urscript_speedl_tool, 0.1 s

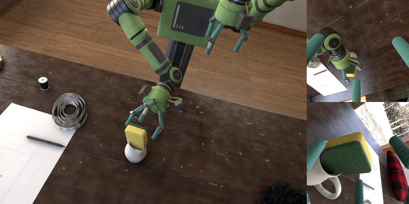R 48 575 393, -43 21 -88, -9 -98 -19, 98. L 253 366 576, 0 100 0, 98 0 -19, 102. Camera 730, 12 74 66, 99 -16 0

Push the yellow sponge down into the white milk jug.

speedl(in_tool([-0.011, 0.099, -0.063, 0.70, -0.02, -0.02]), a=5) # right
rq_move(11) # right
speedl(in_tool([0.000, 0.000, 0.000, 0.00, 0.00, 0.00]), a=5) # left
rq_move(0) # left
